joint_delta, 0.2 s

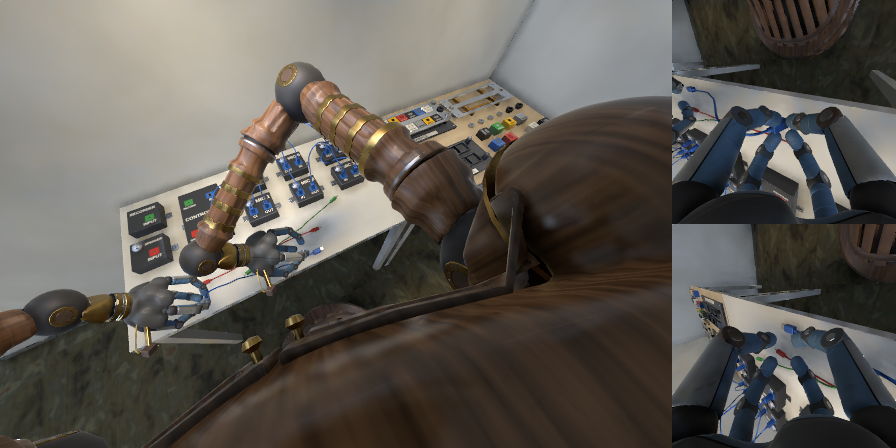R joints -4 89 -120 113 98 -104 72, 380 -40 85, 0 -72 -69, 70 50 -51, 37, tips 0 -28 179, 28 0 179, 0 28 179, -28 0 179. L joints 76 105 -136 137 94 -25 -5, 377 277 62, 0 -48 -88, -71 62 -34, 19, tips 0 18 176, 20 2 177, -2 -21 177, -17 0 175. Torso joints 332. Base. Camera 93 -25 758, 42 -22 -88, -46 -89 0

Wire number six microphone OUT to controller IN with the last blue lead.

R510504463513481533494500t500499500i500500500m500500500r500500500 L500500500500500500500496t500500500i496498499m502504498r500500500 B500500500
